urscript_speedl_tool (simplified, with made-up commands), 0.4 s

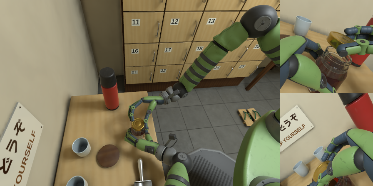R 30 594 304, -43 34 -84, -90 -13 41, 55, tips 16 6 146, 23 73 144, 6 79 144. L 29 689 308, -25 53 81, 97 14 21, 71, tips 15 4 147, 23 -81 144, 6 -83 144. Camera 720, 4 78 62, 100 -5 0

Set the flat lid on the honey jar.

right: speedl(in_tool([-0.020, -0.003, -0.002, 0.00, 0.02, 0.01]), a=5)
right: rq_move(168)
right: set_thumb([0.000, 0.000, 0.000])
right: set_index([0.000, 0.000, 0.000])
right: set_middle([0.000, 0.000, 0.000])
left: speedl(in_tool([0.000, 0.000, 0.000, 0.00, 0.00, 0.00]), a=5)
left: rq_move(136)
left: set_thumb([0.000, 0.000, 0.000])
left: set_index([0.000, 0.000, 0.000])
left: set_middle([0.000, 0.000, 0.000])
